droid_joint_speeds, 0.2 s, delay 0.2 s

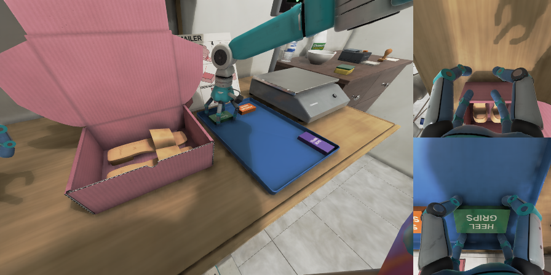R joints 63 44 -82 61 86 -65 -17, 542 -318 18, -1 0 -100, 68 73 0, 92, tips 0 -53 123, 52 0 123, 0 52 123, -53 0 124. L joints 98 52 -114 106 99 -54 -71, 436 213 146, -1 0 -100, 73 68 -1, 52, tips 0 33 123, 33 0 123, 0 -33 123, -33 0 123. Torso joints 479. Base. Head -29 41. Camera 151 -40 320, 66 -36 -66, -48 -88 0

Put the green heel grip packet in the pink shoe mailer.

[0.00, 0.00, 0.00, 0.01, 0.00, 0.00, 0.00, 0.47, 0.000, 0.040, 0.000, -0.040, 0.000, 0.000, 0.000, -0.040, 0.000, 0.040, 0.000, 0.000, 0.00, 0.00, 0.00, 0.00, 0.00, 0.00, 0.00, 0.58, 0.000, 0.000, 0.000, 0.000, 0.000, 0.000, 0.000, 0.000, 0.000, 0.000, 0.000, 0.000, 0.000, 0.000, 0.000, 0.00, 0.00, 0.00]
